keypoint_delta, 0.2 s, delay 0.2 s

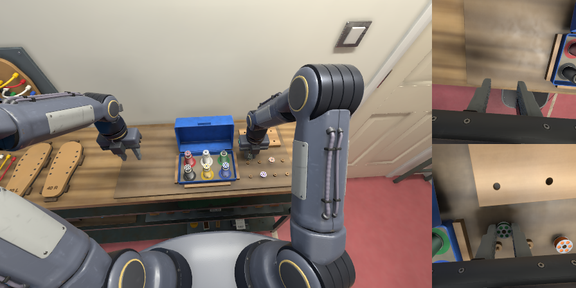R 146 690 448, 0 100 1, 100 0 7, 22. L -289 551 355, 0 100 0, 100 0 7, 40. Base. Head -4 53. Camera 716, 0 80 59, 100 0 0

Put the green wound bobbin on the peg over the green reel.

R499477500522499501477499498 L500500500 B500500500 E501500
